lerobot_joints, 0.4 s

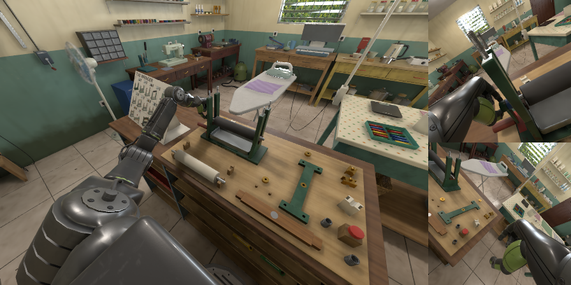R joints 93 76 -39 118 99 -104 29, 351 -324 351, 0 0 -100, 97 25 0, 25, tips 15 19 124, 15 75 125, 6 43 74, -10 40 66, -21 39 60. L joints 40 47 -2 77 56 -68 -4, 605 467 124, 26 -16 -95, -97 -4 -26, 4, tips 6 -34 123, 15 -62 126, 6 -44 75, -10 -40 66, -21 -39 60. Torso joints 431. Base. Head 36 42. Camera 91 52 527, 60 43 -67, 58 -81 0
{"right_j1.pos": 93.0, "right_j2.pos": 76.2, "right_j3.pos": -38.7, "right_j4.pos": 117.8, "right_j5.pos": 99.1, "right_j6.pos": -104.5, "right_j7.pos": 29.0, "right_grip.pos": 26, "right_thumb_x.pos": 14.6, "right_thumb_y.pos": 18.9, "right_thumb_z.pos": 124.1, "right_index_x.pos": 15.2, "right_index_y.pos": 75.3, "right_index_z.pos": 125.0, "right_middle_x.pos": 6.4, "right_middle_y.pos": 43.3, "right_middle_z.pos": 74.4, "right_ring_x.pos": -9.8, "right_ring_y.pos": 40.0, "right_ring_z.pos": 66.0, "right_little_x.pos": -21.4, "right_little_y.pos": 39.2, "right_little_z.pos": 59.8, "left_j1.pos": 39.6, "left_j2.pos": 47.0, "left_j3.pos": -2.1, "left_j4.pos": 76.9, "left_j5.pos": 56.4, "left_j6.pos": -67.8, "left_j7.pos": -4.0, "left_grip.pos": 4, "left_thumb_x.pos": 5.7, "left_thumb_y.pos": -33.6, "left_thumb_z.pos": 123.4, "left_index_x.pos": 15.2, "left_index_y.pos": -62.0, "left_index_z.pos": 126.1, "left_middle_x.pos": 6.3, "left_middle_y.pos": -43.6, "left_middle_z.pos": 74.7, "left_ring_x.pos": -9.9, "left_ring_y.pos": -40.2, "left_ring_z.pos": 66.3, "left_little_x.pos": -20.9, "left_little_y.pos": -38.7, "left_little_z.pos": 60.0, "t1.pos": 431.5, "forward.pos": 0.0, "left.pos": 0.0, "turn_left.pos": 0.0, "pan.pos": 35.6, "tilt.pos": 42.0}

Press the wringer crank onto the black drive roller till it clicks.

{"right_j1.pos": 93.0, "right_j2.pos": 76.2, "right_j3.pos": -38.7, "right_j4.pos": 117.9, "right_j5.pos": 99.1, "right_j6.pos": -104.5, "right_j7.pos": 28.9, "right_grip.pos": 27, "right_thumb_x.pos": 14.7, "right_thumb_y.pos": 18.7, "right_thumb_z.pos": 124.1, "right_index_x.pos": 14.4, "right_index_y.pos": 75.5, "right_index_z.pos": 125.0, "right_middle_x.pos": 6.3, "right_middle_y.pos": 43.3, "right_middle_z.pos": 74.5, "right_ring_x.pos": -9.9, "right_ring_y.pos": 40.0, "right_ring_z.pos": 65.7, "right_little_x.pos": -20.9, "right_little_y.pos": 39.4, "right_little_z.pos": 59.2, "left_j1.pos": 40.1, "left_j2.pos": 47.1, "left_j3.pos": -2.0, "left_j4.pos": 75.0, "left_j5.pos": 57.6, "left_j6.pos": -67.8, "left_j7.pos": -5.6, "left_grip.pos": 0, "left_thumb_x.pos": 20.0, "left_thumb_y.pos": -34.9, "left_thumb_z.pos": 124.7, "left_index_x.pos": 16.2, "left_index_y.pos": -55.5, "left_index_z.pos": 124.1, "left_middle_x.pos": 6.9, "left_middle_y.pos": -43.5, "left_middle_z.pos": 74.2, "left_ring_x.pos": -10.0, "left_ring_y.pos": -40.9, "left_ring_z.pos": 65.9, "left_little_x.pos": -21.4, "left_little_y.pos": -38.8, "left_little_z.pos": 60.2, "t1.pos": 431.4, "forward.pos": 0.0, "left.pos": 0.0, "turn_left.pos": 0.0, "pan.pos": 35.6, "tilt.pos": 42.0}
